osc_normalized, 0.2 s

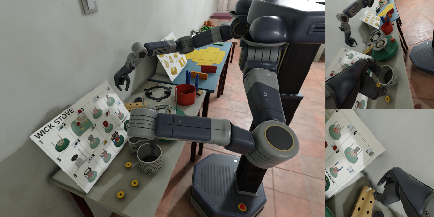R 680 -9 186, 0 0 -100, 98 18 0, 9, tips 15 30 124, 16 64 125, 7 44 74, -10 41 66, -21 39 60. L 405 400 204, 0 0 -100, -25 97 0, 39, tips 15 -20 124, 23 -73 126, 6 -74 126, -10 -40 65, -21 -39 60. Base. Camera 265 828 700, 18 -78 -59, -98 -20 -4

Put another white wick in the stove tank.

[0.124, -0.021, -0.238, 0.006, 0.011, -0.016, 0.82, 0.000, 0.000, 0.000, 0.000, 0.000, 0.000, 0.000, 0.000, 0.000, 0.000, 0.000, 0.000, 0.000, 0.000, 0.000, 0.000, 0.000, 0.000, 0.000, 0.000, 0.000, 0.19, 0.000, 0.000, 0.000, 0.000, 0.000, 0.000, 0.000, 0.000, 0.000, 0.000, 0.000, 0.000, 0.000, 0.000, 0.000, 0.000, 0.000, 0.000]
